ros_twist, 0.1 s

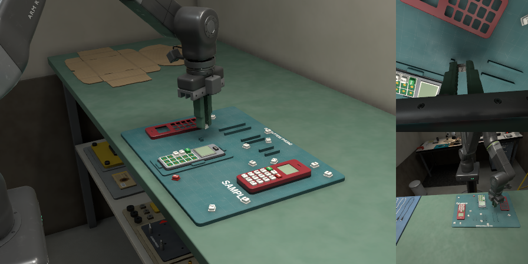R 561 256 49, 0 0 -100, 87 49 0, 12. Base. Camera 197 -777 507, 29 87 -40, 94 -35 -6

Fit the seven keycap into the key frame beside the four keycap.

twist: {linear: {x: -0.183, y: -0.128, z: 0.002}, angular: {x: 0.03, y: 0.00, z: 1.84}}
gripper: {position: 0.009}
cmd_vel: {linear: {x: 0.000, y: 0.000}, angular: {z: 0.00}}
